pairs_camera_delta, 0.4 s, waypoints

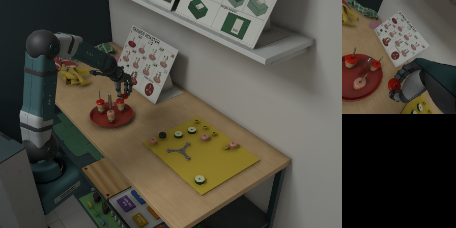R -208 -87 1694, 1 82 57, 47 -51 72, 32, tips 15 22 124, 24 69 126, 7 69 125. Base. Camera 1081, 0 -82 -57

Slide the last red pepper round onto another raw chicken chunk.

position x=-70 y=-5 z=+29 rotation rx=+0.2 ry=-6.6 rz=-4.1 grip=-15 thumb thumb_x=+0 thumb_y=+4 thumb_z=+0 index index_x=+0 index_y=-3 index_z=-1 middle middle_x=+0 middle_y=-2 middle_z=+0 | base forward=+0 left=+0 turn_left=+0.0
